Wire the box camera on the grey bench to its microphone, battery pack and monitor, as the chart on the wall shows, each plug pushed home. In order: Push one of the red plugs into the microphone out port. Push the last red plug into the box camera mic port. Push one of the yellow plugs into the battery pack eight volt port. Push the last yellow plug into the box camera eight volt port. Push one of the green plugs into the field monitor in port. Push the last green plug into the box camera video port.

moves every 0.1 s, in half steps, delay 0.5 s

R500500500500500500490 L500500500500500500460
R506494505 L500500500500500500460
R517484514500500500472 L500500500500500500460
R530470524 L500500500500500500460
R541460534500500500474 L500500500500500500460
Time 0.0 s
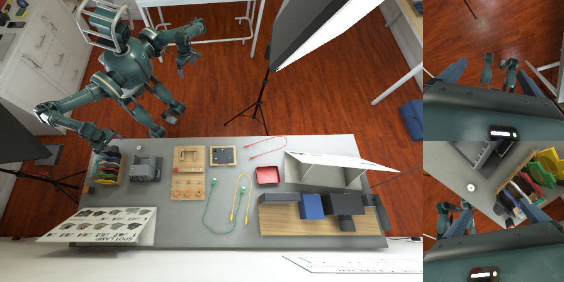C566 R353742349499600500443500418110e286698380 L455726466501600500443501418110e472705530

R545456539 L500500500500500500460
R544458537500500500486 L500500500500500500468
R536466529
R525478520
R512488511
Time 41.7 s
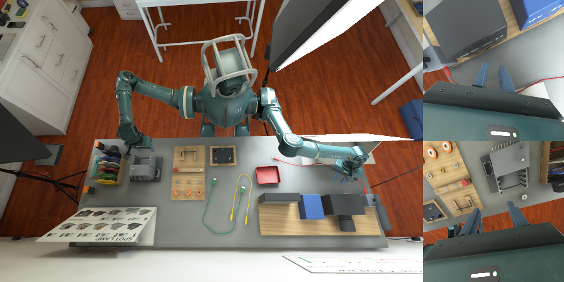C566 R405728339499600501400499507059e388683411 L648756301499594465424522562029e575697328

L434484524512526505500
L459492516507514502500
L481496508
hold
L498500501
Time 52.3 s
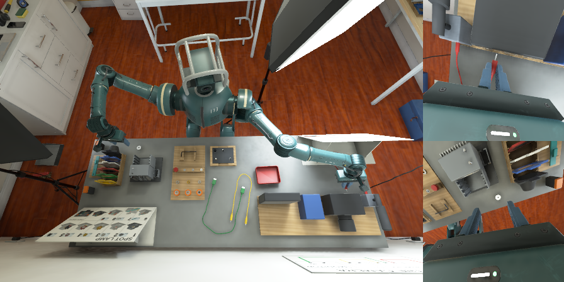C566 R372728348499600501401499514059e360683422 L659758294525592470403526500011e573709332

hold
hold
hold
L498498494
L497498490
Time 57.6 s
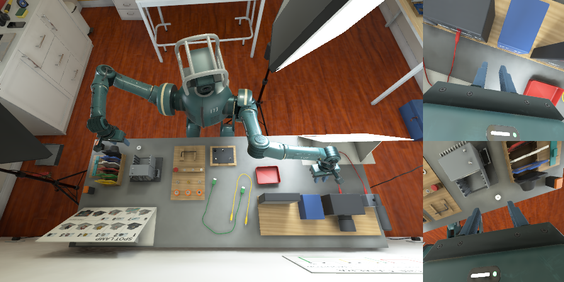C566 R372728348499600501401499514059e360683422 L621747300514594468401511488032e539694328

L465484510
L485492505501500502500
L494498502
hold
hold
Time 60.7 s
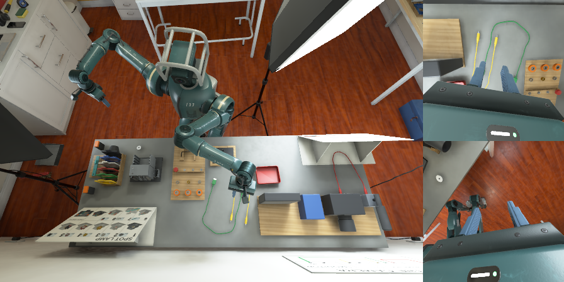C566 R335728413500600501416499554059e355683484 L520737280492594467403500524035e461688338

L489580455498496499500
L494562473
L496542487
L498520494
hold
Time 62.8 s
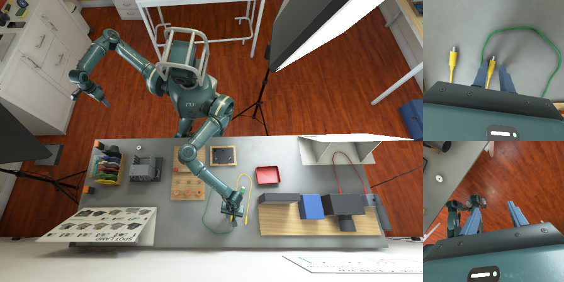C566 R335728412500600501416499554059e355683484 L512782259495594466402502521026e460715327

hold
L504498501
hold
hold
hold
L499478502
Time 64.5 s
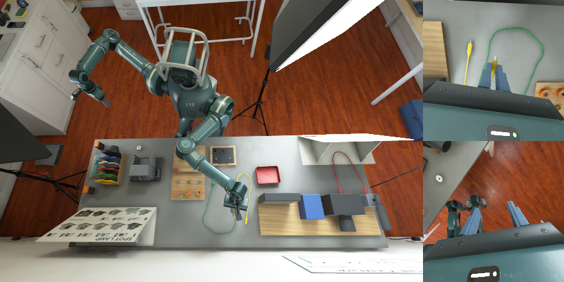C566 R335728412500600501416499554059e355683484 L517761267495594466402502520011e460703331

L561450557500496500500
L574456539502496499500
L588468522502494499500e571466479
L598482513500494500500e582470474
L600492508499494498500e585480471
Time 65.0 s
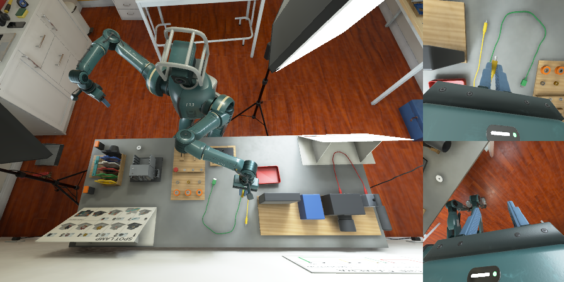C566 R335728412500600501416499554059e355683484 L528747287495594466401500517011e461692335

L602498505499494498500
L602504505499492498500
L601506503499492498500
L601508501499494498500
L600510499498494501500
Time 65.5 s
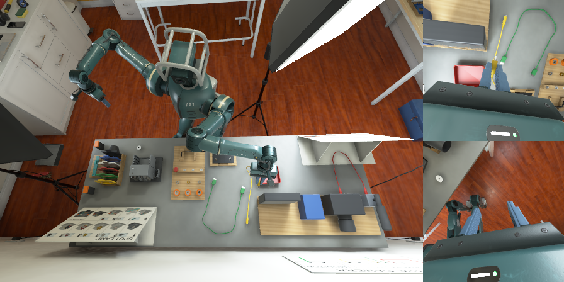C566 R335728412500600501416499554059e355683484 L548738297495594466401499512011e477682332

L600512499498494501500
L600516499499494498500
L597520496499492498500
L594526493499492498500
L586532489499494498500
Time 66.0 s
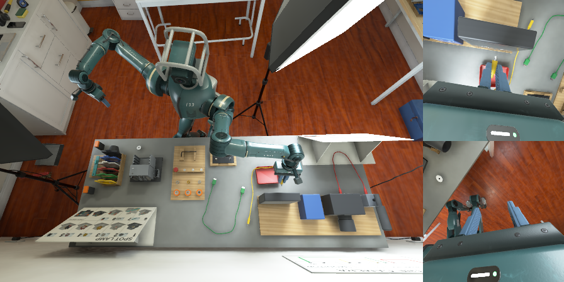C566 R335728412500600501416499554059e355683484 L576738298498594466400500507011e502681325

L575536486498496499500
L552532487498496499500
L530526489
L510512493
hold
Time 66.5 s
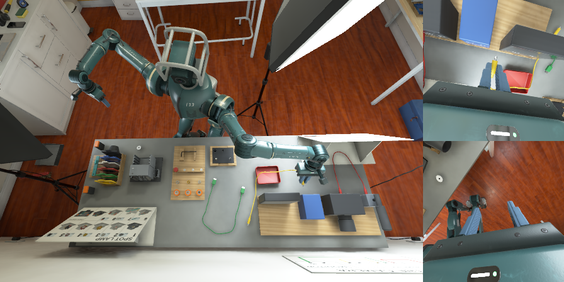C566 R335728412500600501416499554059e355683484 L602744298500594466400500501011e528687325

L499500498
hold
L499504498
L493520498
L489540497
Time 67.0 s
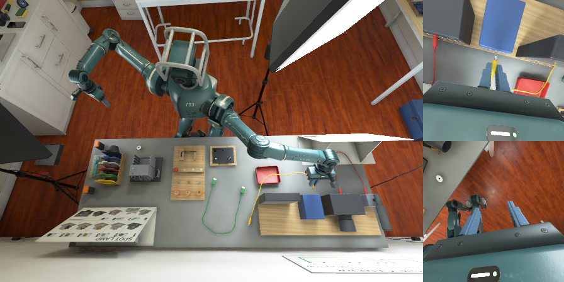C566 R335728412500600501416499554059e355683484 L615751295501594466400500498011e540693326

L484556494
L482564495
L484562494500502500500
L486554494
L492542494
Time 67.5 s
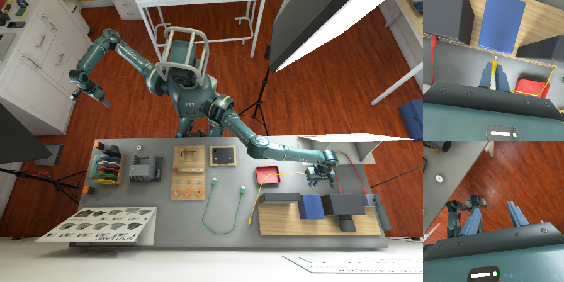C566 R335728412500600501416499554059e355683484 L614753295501594465400500498011e539694326

L496530495
L501514496
hold
L500500500
hold
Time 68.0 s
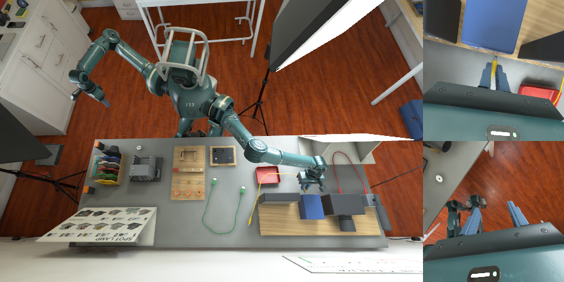C566 R335728412500600501416499554059e355683484 L610769293501594465400500499011e537698323

hold
L499500496501500502500
L498500492
L498500488
L500500485
hold
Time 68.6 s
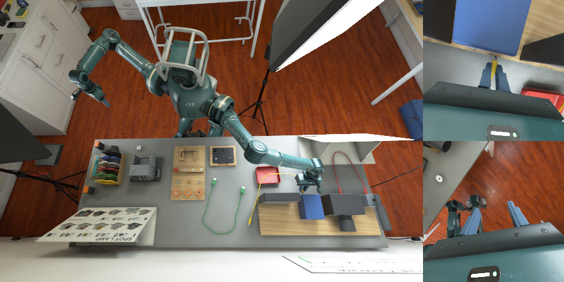C566 R335728412500600501416499554059e355683484 L609773293501594465400501499011e538699323

hold
hold
L500500485
L500498479
L499496475
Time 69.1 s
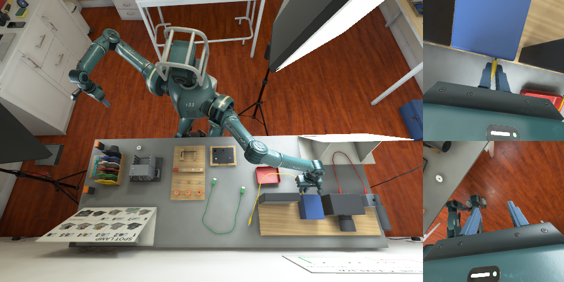C566 R335728413500600501416499554059e355683484 L609773291500594466400500499011e538700322

L500496473
L500494479
hold
hold
L500496485
L500498492
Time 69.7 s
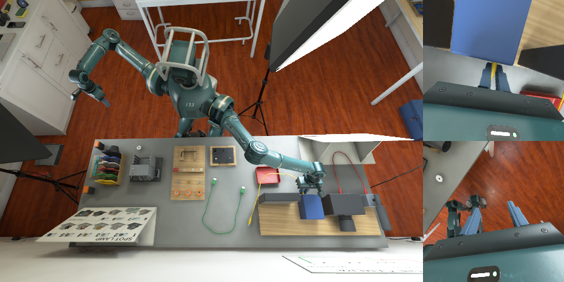C566 R335728413500600501416499554059e355683484 L609773289500595468400499499011e538701322

L499500498
L499500504
L499500504
hold
L499500504
hold
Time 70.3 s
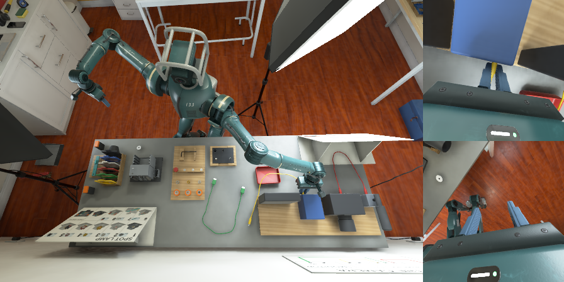C566 R335728413500600501416499554059e355683484 L609773289500594467400499499011e538701322

L499500504500500500514
L499500502500500500511
L498500501
hold
hold
hold
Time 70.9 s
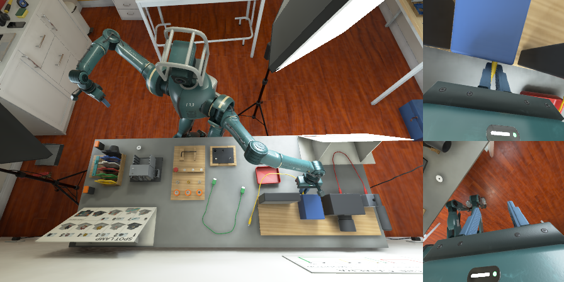C566 R335728412500600501416499554059e355683484 L609773289500594465400500499011e538700322

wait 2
L501480502
L501454504
L499432504502500499500
L496418501502502499500
L491408498502504499500
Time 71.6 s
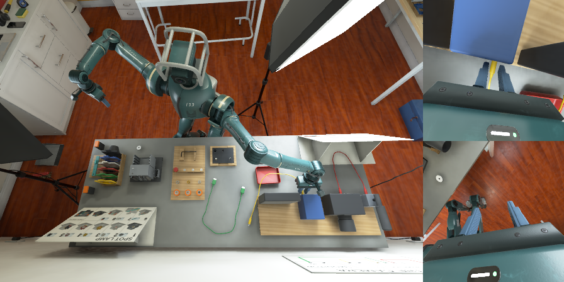C566 R335728412500600501416499554059e355683484 L609773289500594465400500499022e538700322

L486404494502506499500
L475406487502506499500
L463412480503504497500
L446424472503504497500
L433440466502506499500
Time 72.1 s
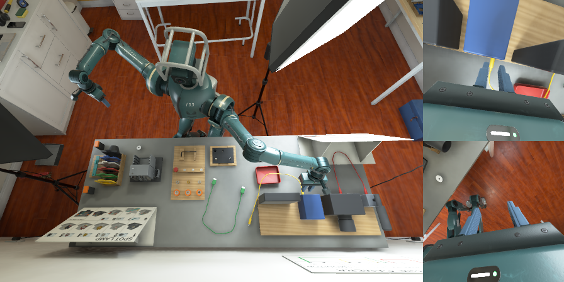C566 R335728412500600501416499554059e355683484 L609757290500594466400500500022e536695323

L423464458502506499500
L415486454502506499500
L411504453504506499500e428500490
L414520455502506499509
L416532456501506498500
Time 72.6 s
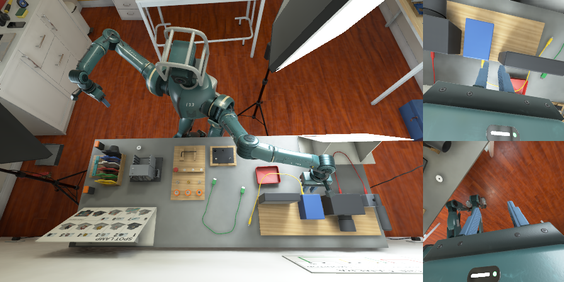C566 R335728412500600501416499554059e355683484 L598734285501595468400502505022e528687325

L419540457501504498512
L419546457502506499500
L423552460502506499500
L426558461504506499500
L428560463504506499500
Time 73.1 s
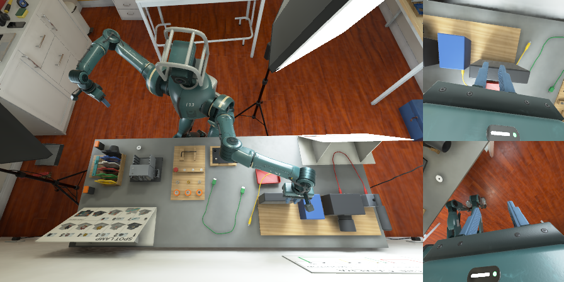C566 R335728412500600501416499554059e355683484 L576733273500595470401503510028e510686322

L431564464501504498500
L433568466501504498500
L441570470502506499500
L453566474
L468552484500502500500
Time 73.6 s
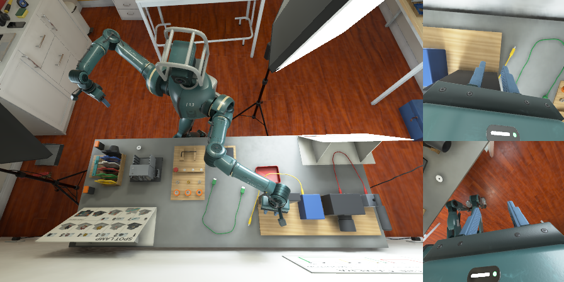C566 R335728412500600501416499554059e355683484 L555747262501596472401505515036e493694319

L481536491
L493518498
hold
L500500500
hold
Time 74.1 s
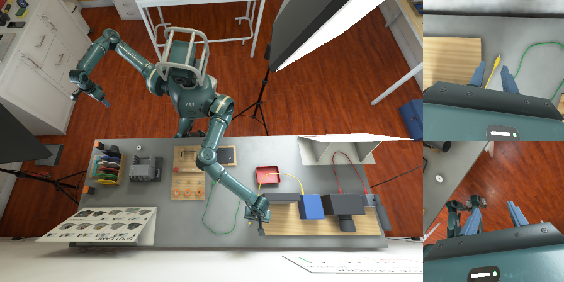C566 R335728412500600501416499554059e355683484 L539764253501596474402506519036e483705318

L500504500500502500497
L501522504499502498500
L502544506499502498500
L499556504500504500500
L499558504
L501544504
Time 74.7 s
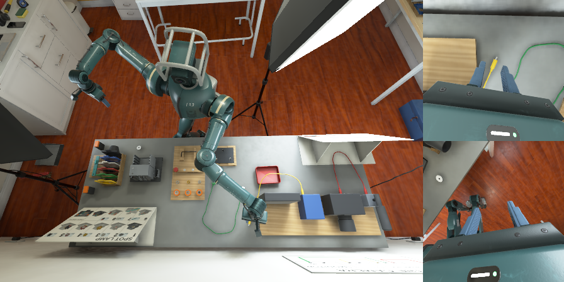C566 R335728412500600501416499554059e355683484 L538768253501596473402506519036e482707317

L500528500499500498503
L500512500
L498504501500500500496
hold
hold
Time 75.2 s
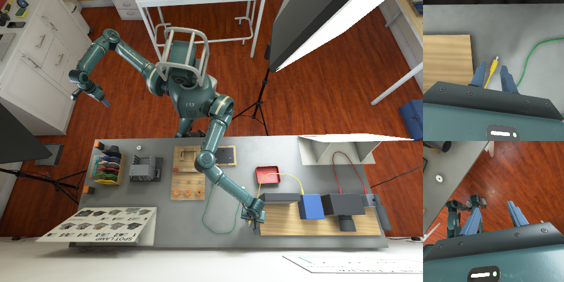C566 R335728412500600501416499554059e355683484 L538779254501596473403507522033e481712316

hold
hold
L502502499500500500492
L502500499500500500470
hold
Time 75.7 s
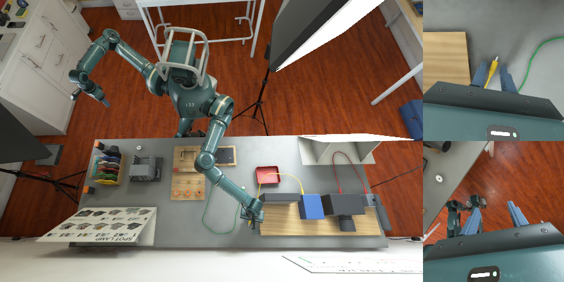C566 R335728413500600501416499554059e355683484 L538782254501596473403507522030e481714316

hold
hold
hold
hold
L494478500
L488452502
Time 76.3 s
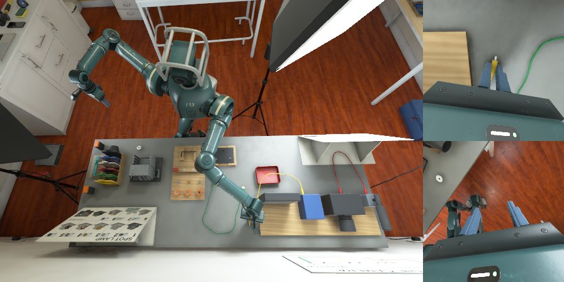C566 R335728412500600501416499554059e355683484 L538783254501596473403507522012e481714316

L481430508
L478420517500498500500
L476420538501496502500e467446531
L476426561504494505500
L479432577504492505500
L485436582502492506500
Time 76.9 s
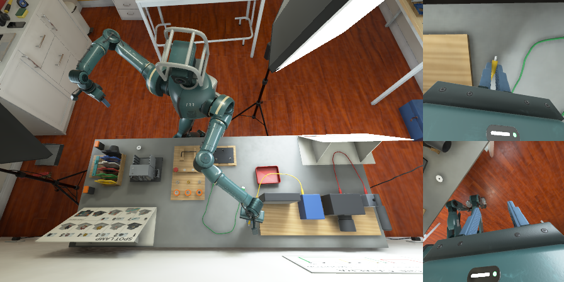C566 R335728412500600501416499554059e355683484 L536776254501596473403507522011e480712317

L500442585501492504500
L517446587503492503500
L538456585502492499500
L554466584501494498500
L564472581501494496500e523466508
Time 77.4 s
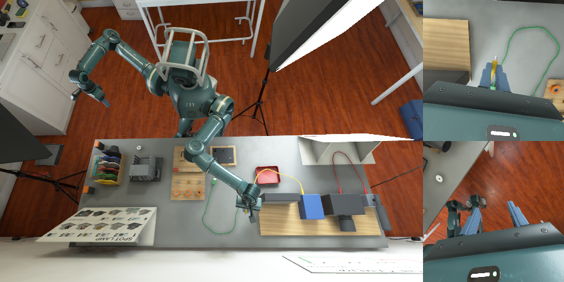C566 R335728412500600501416499554059e355683484 L530756269499596474401504517011e470698326

L572476573500494494500e534466502
L585486548500496494500
L600496520500496494500
L607502502500498492500
L607504495499498490500
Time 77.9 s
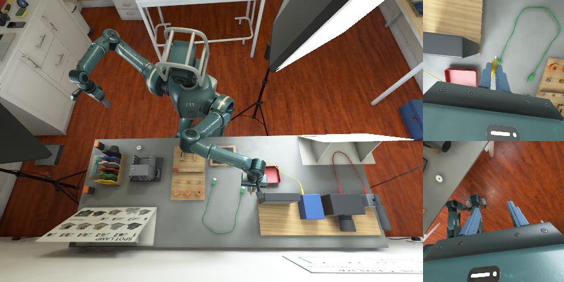C566 R335728412500600501416499554059e355683484 L538743292500596474401503510011e467688333

L608506493499496490500
L608506491499496490500
L608506491499496490500e587506485
L606506491499496490500
L607506493497498490500
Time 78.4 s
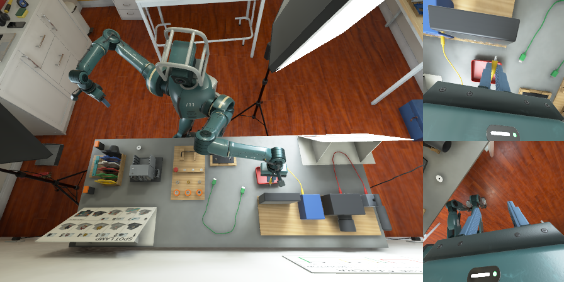C566 R335728412500600501416499554059e355683484 L563741300507596474401509507011e483682329

L608508491497498490500
L608508491499496490500
L606508491499496490500
L606510491497496490500
L606512491497496490500
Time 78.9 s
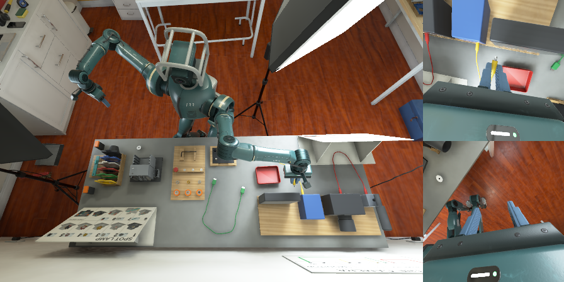C566 R335728412500600501416499554059e355683484 L592743298516595474402517504011e507684323

L602518491499498490500
L591522492500498492500
L567520493498498494500
L540516494
L518508497
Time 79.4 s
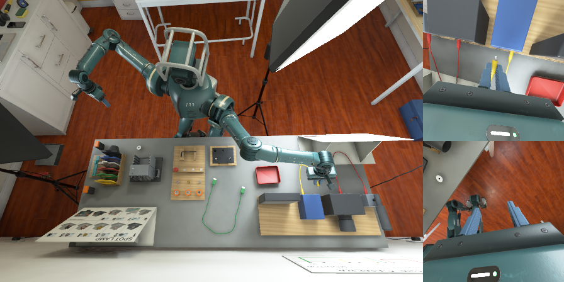C566 R335728412500600501416499554059e355683484 L621746296524594474403525501011e531692324

L506502498
hold
hold
L502520499
L505542496
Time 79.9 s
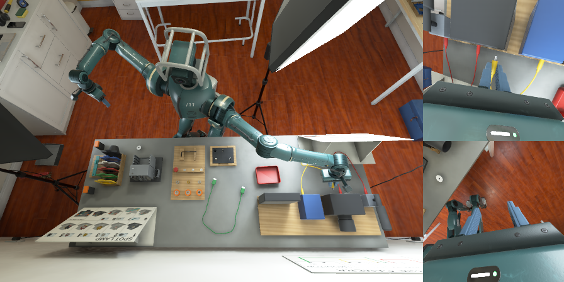C566 R335728412500600501416499554059e355683484 L639751295528592475404529500011e551702330

L507560496
L507566494500498500500
L507562496
L507554494
L504540493
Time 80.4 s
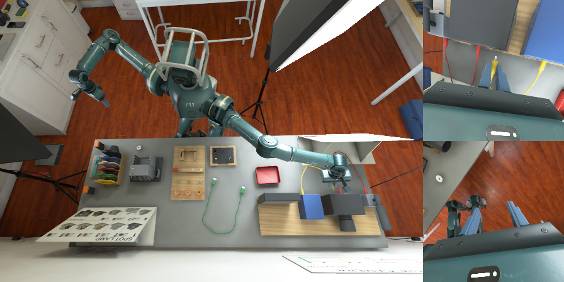C566 R335728413500600501416499554059e355683484 L640754295529592474404530500011e552703330

L500528494
L499514496
hold
hold
hold
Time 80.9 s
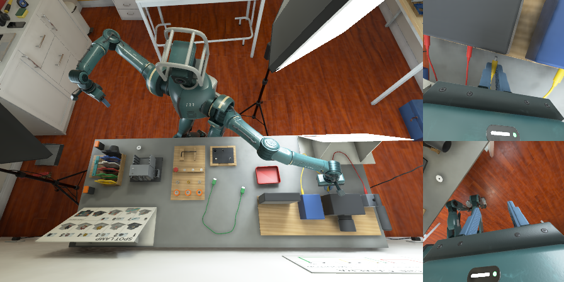C566 R335728412500600501416499554059e355683484 L642770293529592475404530499011e554710329

L499500496
L500502492498500501500
L499502490
L500500492
L501500489
L500500487
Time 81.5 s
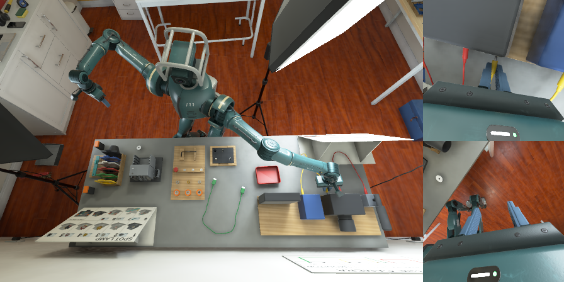C566 R335728412500600501416499554059e355683484 L642773293529592475405530499011e555712329

hold
hold
hold
L500498485
L500498479
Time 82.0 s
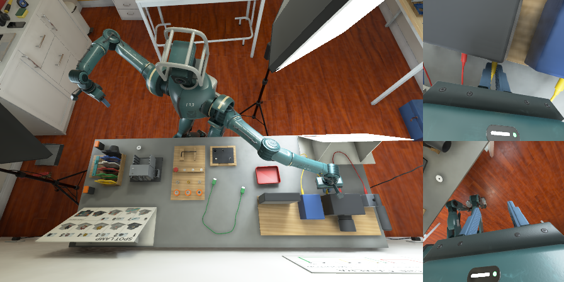C566 R335728413500600501416499554059e355683484 L642773291528592475404529499011e555713330

L500496473498502499500
L500496471
hold
L499496477
hold
hold
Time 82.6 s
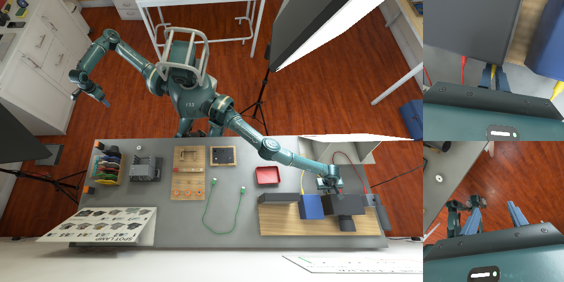C566 R335728413500600501416499554059e355683484 L642773290528593476404529499011e556714330

L500496485
L500498492
L499498498
L501500504
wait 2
L500500500500500500514
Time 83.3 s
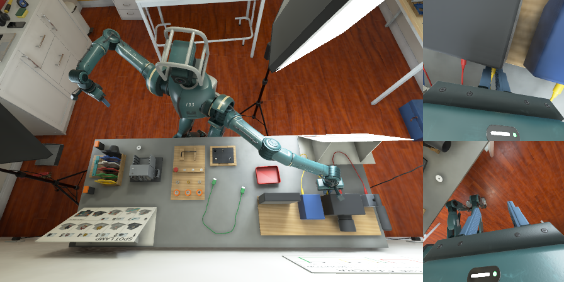C566 R335728413500600501416499554059e355683484 L642773289528593476404529499011e557715331

L499500498500500500511
hold
hold
hold
hold
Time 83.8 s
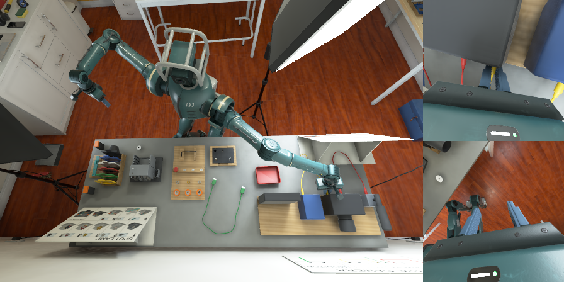C566 R335728412500600501416499554059e355683484 L642773289529592474404530499011e556713330

hold
L495480504
L487460506502500499500
L478444511503500495500
L472438519506500492500
L470434526512500484500
L469436528518500476506
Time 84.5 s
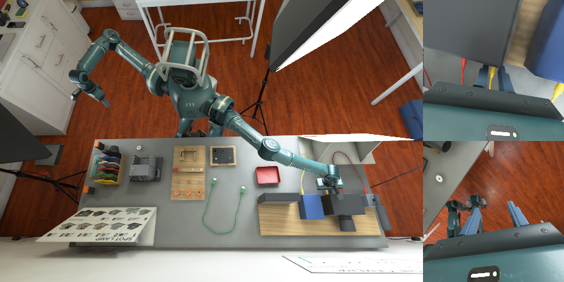C566 R335728412500600501416499554059e355683484 L642773289529592474404529499022e556713330

L469438528519498473500
L471438529519498473522
L471438529519500472500e421484480
L471436528519500472500
L471436528515500475500
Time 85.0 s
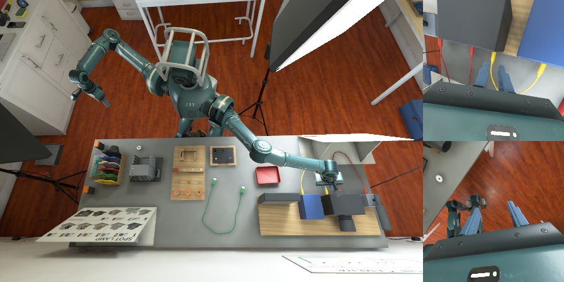C566 R335728412500600501416499554059e355683484 L635756294537591479408538501022e544703324

L472442525512500478500
L478456519508500485500
L485470513
L493486506502498499500
hold
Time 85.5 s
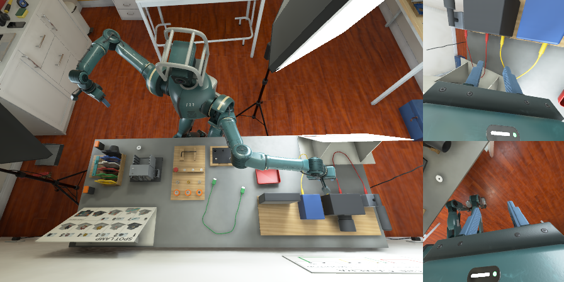C566 R335728412500600501416499554059e355683484 L627739302560580494420560509045e522698318

L500500500502500499500
hold
hold
hold
B500496499
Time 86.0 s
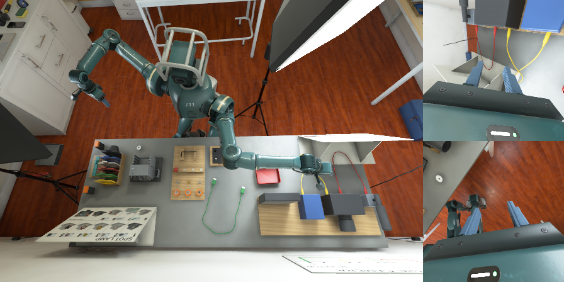C566 R335728413500600501416499554059e355683484 L622730306567575498426566512045e511697317

B499489498
B499481497
B498475496
B498471494
B498468494
B498468494
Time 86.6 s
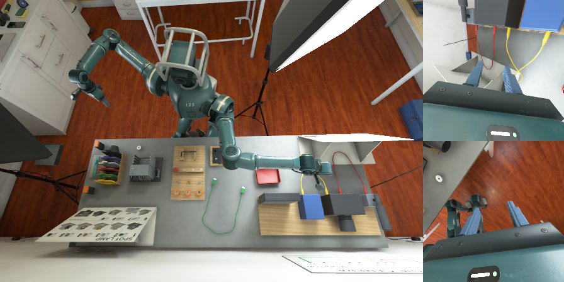C566 R335728413500600501416499555059e355683484 L621731306567575498426566513045e511698317

B498471495
B498476495
B499482496
B500489498
hold
